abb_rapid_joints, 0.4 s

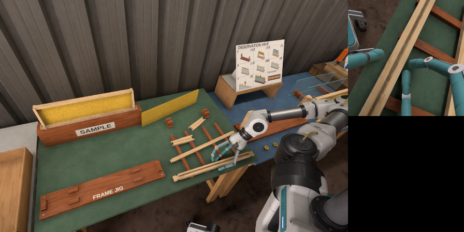R joints 82 127 -114 139 -87 37 -135, 245 -312 32, 37 36 -85, 69 -72 0, 34, tips 0 -47 200, 10 6 199, -9 6 199. Torso joints 311. Base. Camera 319 279 901, 21 -66 -73, -92 -39 9
MoveAbsJ [81.6,127.2,-113.7,138.7,-87.5,37.2,-134.7], vmax, fine, tool0;
g_MoveTo 33.6;
Set_thumb [0.0,-47.3,199.6];
Set_index [9.6,5.6,199.5];
Set_middle [-9.4,6.0,199.2];
Set_torso [311.4];
Set_base [0.0,0.0,0.0];

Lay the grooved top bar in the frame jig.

MoveAbsJ [81.6,126.8,-113.9,138.6,-87.9,37.0,-134.3], vmax, fine, tool0;
g_MoveTo 32.2;
Set_thumb [0.0,-45.7,199.6];
Set_index [8.6,5.0,199.5];
Set_middle [-9.1,5.9,199.1];
Set_base [0.2,0.1,0.0];
